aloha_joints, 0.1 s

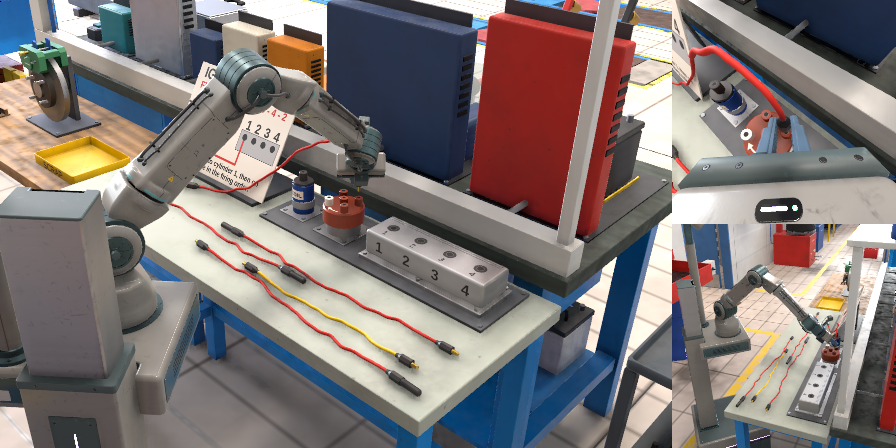R joints 61 42 12 90 57 36 -104, 560 -443 158, 71 5 -71, 8 -100 2, 17. Torso joints 533. Base. Camera -1117 -478 983, 87 5 -49, 6 -100 1
[1.061, 0.741, 0.201, 1.570, 0.995, 0.621, -1.807, 0.16, 0.533, 0.000, 0.000, 0.000]

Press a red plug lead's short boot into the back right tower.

[1.064, 0.750, 0.205, 1.570, 0.999, 0.617, -1.814, 0.00, 0.533, 0.000, 0.000, 0.000]
